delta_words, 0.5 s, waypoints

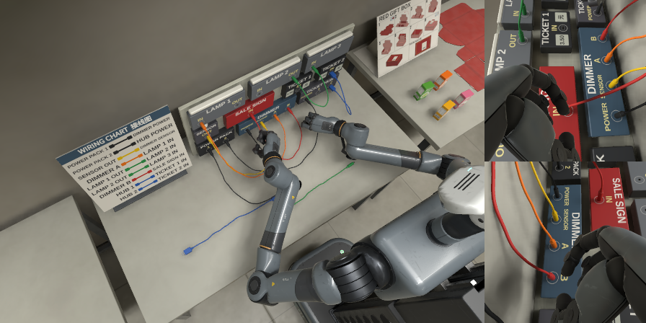R 290 1198 761, -19 62 76, -97 -23 -5, 10, tips 17 28 108, 26 65 109, 6 44 75, -13 40 67. L 62 1112 613, -60 61 52, -51 22 -83, 11, tips 17 -27 107, 26 -65 109, 6 -44 75, -13 -40 66. Base. Camera 1279, 0 90 43, 100 0 0

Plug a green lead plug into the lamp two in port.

R right 79 down 1 near 78 cw 33t500500500i500499500m500500500r500500499 L right 28 down 30 near 131 ccw 31 close 1t500500500i500500500m500500500r500500500 B500500500
